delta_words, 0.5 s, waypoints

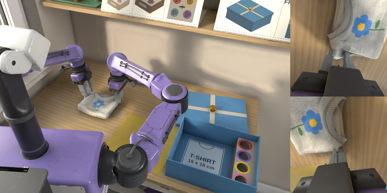R -116 801 943, -3 100 1, 37 0 93, 5. L -279 805 1003, 16 98 -6, -37 0 -93, 32. Base. Camera 841, 1 64 77, 100 -1 0

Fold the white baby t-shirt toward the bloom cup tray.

R left 1 up 9 near 1 close 5 L left 5 up 20 away 10 tipright 1 open 3 B500500500
